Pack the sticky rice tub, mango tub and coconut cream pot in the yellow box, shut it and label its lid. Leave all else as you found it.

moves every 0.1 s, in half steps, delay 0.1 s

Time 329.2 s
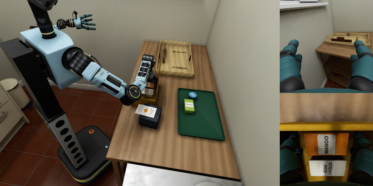C544 R514698482502599514599500485112t519436631i519564631m481564631r481436631e488653403 L407624576593507537535520409112t519566631i519434631m481434631r481566631e302659516

R497412495500504500500
R493402484502508498500t500511500i500488500m500488500r500512500
R485402469502514498500e515470476
R480416443502518498500t500510500i500489500m500489500r500511500
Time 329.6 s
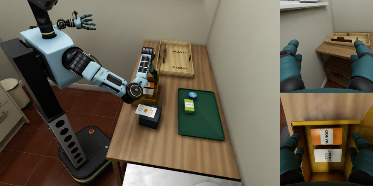C544 R513683481503599515598499482101t519442632i519559632m481558632r481442632e490650402 L407624577593507537535520409112t519566631i519434631m481434631r481566631e302659516

R475436416502522498500t500510499i500489499m500490499r500510499
R471458393502522498500t500511500i500489500m500489500r500510500
R468476378502522498500t500511500i500489500m500489500r500511500
R465488380502520498500t500501500i500498500m500498500r500502500
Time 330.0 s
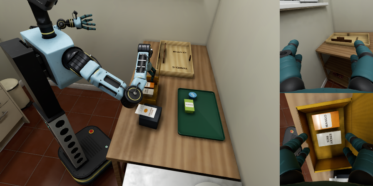C544 R510673467507598517595498470074t519455631i519545631m481546631r481454631e491644390 L407624576593507537535520408112t519566631i519434631m481434631r481566631e302659516

R466492396502516498500t500504500i500492500m500493500r500507500e452442385
R470494411500512500500t500504500i500495500m500496500r500504500e439502422
R474496412500512500500i500496500
R477496394500516498500i500497500m500496500r500503500
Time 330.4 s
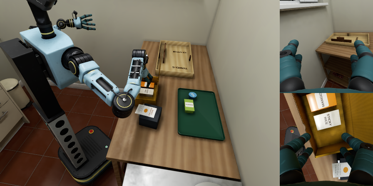C544 R504671450510598518592498461062t519460631i519539631m481539631r481460631e483635369 L407624576593507537535520409112t519566631i519434631m481434631r481566631e302659516

R479496374502522498500i500499500m500499500r500501500e366594457
R485496361501526496500r500501500
R498498359500528498500
R519498367501528496500
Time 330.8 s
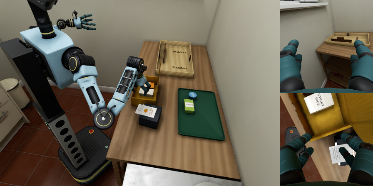C544 R502670430513597520587498450060t519462631i519538631m481538631r481461631e462650361 L407624576593507537535520408112t519566631i519434631m481434631r481566631e302658516

R543500378500528498500
R571500393501528496500
R592500409501528496500
R609500427503528496500
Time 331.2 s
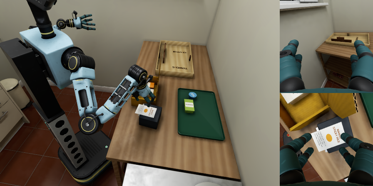C544 R510670410518597519577498437060t519462631i519538631m481538631r481462631e447655359 L406624576593507537535520408112t519566631i519434631m481434631r481566631e302658516

R620500443503526496500e557476500
R628500457503524496500e569468503
R632500466501524494500e576462506
R633500472501522494500e579458511
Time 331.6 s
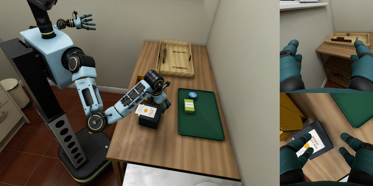C544 R530670400521596519567499426060t519462631i519538631m481538631r481462631e456652360 L407624576593507537535520409112t519566631i519434631m481434631r481566631e302658516

R634502478501522494500e580452517
R635502486503522494500e581446521
R635504495503524494500e582436527
R635506507503524492500e586422532
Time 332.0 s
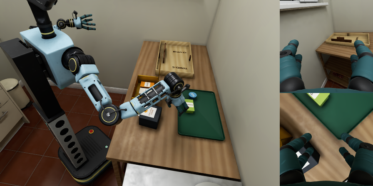C544 R554670397525595517558500418060t519462631i519538631m481538631r481462631e470644363 L407624576593507537535520409112t519566631i519434631m481434631r481566631e302658516

R627506515503522492500e581412537
R607506518501520492500e570416539
R586502510501518494500e556444547
R568500507501514494500e543484555
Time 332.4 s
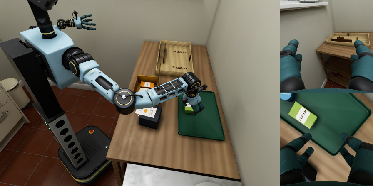C544 R574672401528595515548500412060t519462631i519538631m481538631r481462631e485629369 L407624576593507537535520409112t519566631i519434631m481434631r481566631e302659516

R553498508501512494500e534506555
R539500511
hold
hold
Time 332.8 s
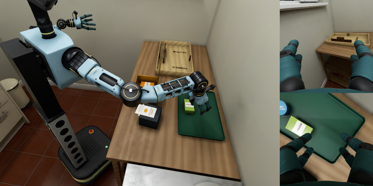C544 R583672402531594514542500409060t519462631i519538631m481538631r481462631e491628378 L407624576593507537535520409112t519566631i519434631m481434631r481566631e302659516

hold
R498498500
hold
hold
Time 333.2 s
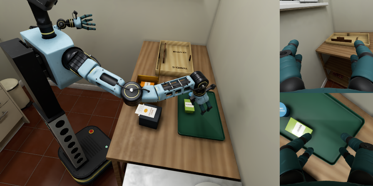C544 R584672402531594514542500409060t519462631i519538631m481538631r481462631e492628379 L407624576593507537535520409112t519566631i519434631m481434631r481566631e302659516

hold
B497497507
B490490520
B483481535
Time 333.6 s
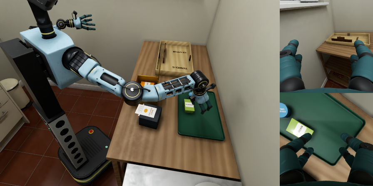C544 R585672405531594514543499410060t519462631i519538631m481538631r481462631e493628380 L405625576592507538536520409112t519566631i519434631m481434631r481566631e302659515

B477473547
B472467558
B469462566
B467460571
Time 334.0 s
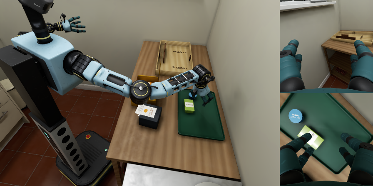C544 R590672420529594519556500417060t519462631i519538631m481538631r481462631e501628381 L385624562585507552550520416112t519566631i519434631m481434631r481566631e294659490

B467460573
B468461571
B470464564
B474469555
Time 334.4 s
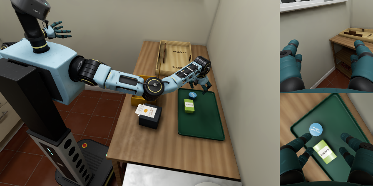C544 R593672444524594525573500431060t519462631i519538631m481538631r481462631e515628388 L363624538572507569567520428112t519566631i519434631m481434631r481566631e289659449

B479476544
B485483531
R495496504500500500500 B492492516
R495496503
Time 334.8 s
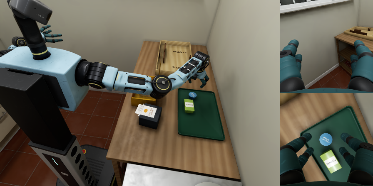C544 R592673457521594528580500441060t519462631i519538631m481538631r481462631e522628392 L353624523563507577575520437112t519566631i519434631m481434631r481566631e290659422

hold
hold
hold
hold
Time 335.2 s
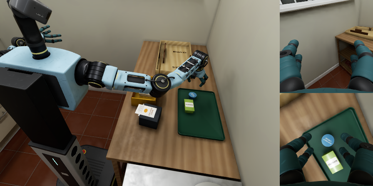C544 R592672458521594527580500441060t519462631i519538631m481538631r481462631e523628393 L352625524563507577575520437112t519566631i519434631m481434631r481566631e290659421

hold
hold
hold
R497508497
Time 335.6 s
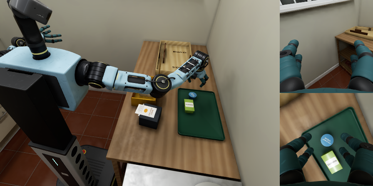C544 R592672457520594528580500441060t519462631i519538631m481538631r481462631e523628393 L353624523563507577575520437112t519566631i519434631m481434631r481566631e290659421

R497520495
R498544493
R498562493
R496576492
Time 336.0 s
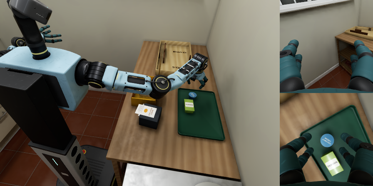C544 R592677457520594528580500441060t519462631i519538631m481538631r481462631e522629392 L353624523563507577575520437112t519566631i519434631m481434631r481566631e290659420

R495578493
R497564495
R498546496
R497524497
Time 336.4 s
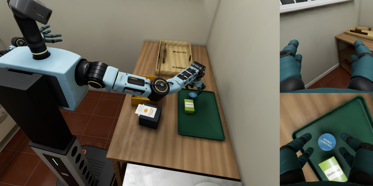C544 R592690456520594528580500441060t519462631i519538631m481538631r481462631e521634393 L353624523563507577575520437112t519566631i519434631m481434631r481566631e290659420

hold
hold
R498498499
hold
hold
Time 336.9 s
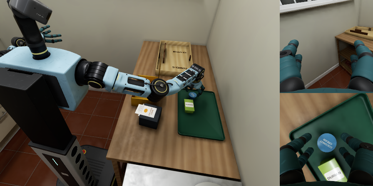C544 R592692456521594528580500441060t519462631i519538631m481538631r481462631e521635393 L353624523563507577575520437112t519566631i519434631m481434631r481566631e290659420

R498504499
R498510499
R500522497500502500500
R500532497
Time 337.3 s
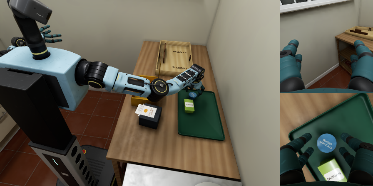C544 R592693456520594528581500441060t519462631i519538631m481538631r481462631e520636394 L353624523563507577575520437112t519566631i519434631m481434631r481566631e290659420

R500540497
R497542497t500505500i500495500m500495500r500505500
R497536497
R497526497t500505500i500495500m500495500r500505500
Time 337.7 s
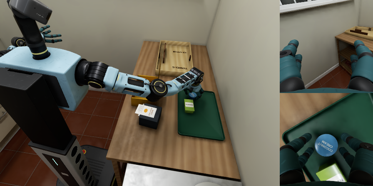C544 R592700456520594527580500440056t519464631i519536631m481536631r481464631e519639396 L353624523563507577575520437112t519566631i519434631m481434631r481566631e290659420

R498514499t500505500i500495500m500495500r500505500
Rt500505500i500495500m500495500r500505500
Rt500506500i500495500m500495500r500505500
Rt500506500i500495500m500495500r500506500
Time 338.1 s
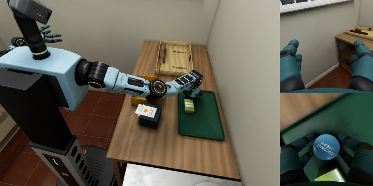C544 R592703456521594527580500440044t519470631i519530631m481531631r481468632e519639397 L353624523563507577575520437112t519566631i519434631m481434631r481566631e290659420

Rt500506500i500494500m500494500r500506500
Rt500506500i500494500m500494500r500506500
Rt500506500i500494500m500494500r500506500
Rt500501499i500499499m500500499r500506499
